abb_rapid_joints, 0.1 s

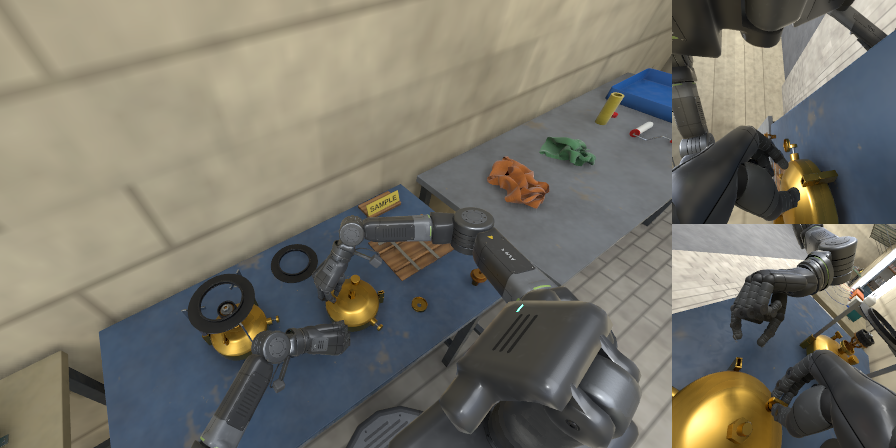R joints 78 24 -86 79 109 -64 -55, 464 -6 106, 0 0 -100, -22 98 0, 2, tips 15 36 124, 24 52 125, 6 54 125, -9 40 62, -21 39 57. L joints 47 48 -63 113 106 -53 -112, 364 41 97, 43 -57 -70, 76 65 -6, 15, tips 15 -26 125, 15 -68 125, 7 -43 74, -10 -40 66, -22 -39 60. Torso joints 361. Base. Camera 39 205 939, 59 -33 -74, -54 -84 -5
T_ROB_R: MoveAbsJ [78.4,24.4,-86.0,79.4,109.1,-63.7,-55.3], vmax, fine, tool0;
T_ROB_R: g_MoveTo 2.0;
T_ROB_R: Set_thumb [15.1,36.2,123.8];
T_ROB_R: Set_index [23.7,52.5,125.2];
T_ROB_R: Set_middle [6.1,54.0,125.5];
T_ROB_R: Set_ring [-9.4,39.9,62.5];
T_ROB_R: Set_little [-21.2,39.5,56.6];
T_ROB_L: MoveAbsJ [46.6,48.0,-62.5,112.7,106.4,-52.9,-111.8], vmax, fine, tool0;
T_ROB_L: g_MoveTo 14.6;
T_ROB_L: Set_thumb [15.2,-25.8,124.7];
T_ROB_L: Set_index [15.1,-67.5,125.3];
T_ROB_L: Set_middle [6.6,-43.3,73.7];
T_ROB_L: Set_ring [-9.8,-39.9,65.6];
T_ROB_L: Set_little [-21.6,-39.2,59.7];
Set_torso [361.2];
Set_base [0.0,0.0,0.0];

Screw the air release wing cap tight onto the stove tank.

T_ROB_R: MoveAbsJ [80.1,29.6,-90.0,90.6,96.5,-50.9,-25.8], vmax, fine, tool0;
T_ROB_R: g_MoveTo 0.0;
T_ROB_R: Set_thumb [16.1,44.7,121.2];
T_ROB_R: Set_index [22.4,48.5,123.8];
T_ROB_R: Set_middle [5.7,48.7,123.2];
T_ROB_R: Set_ring [-9.4,39.9,59.7];
T_ROB_R: Set_little [-20.3,40.5,54.9];
T_ROB_L: MoveAbsJ [46.7,48.0,-62.5,112.7,106.3,-52.8,-111.7], vmax, fine, tool0;
T_ROB_L: g_MoveTo 14.9;
T_ROB_L: Set_thumb [14.5,-26.5,124.8];
T_ROB_L: Set_index [14.8,-67.2,125.2];
T_ROB_L: Set_middle [6.6,-43.4,74.0];
T_ROB_L: Set_ring [-9.8,-40.0,65.1];
T_ROB_L: Set_little [-21.4,-39.2,59.7];
Set_base [0.0,-0.1,0.0];
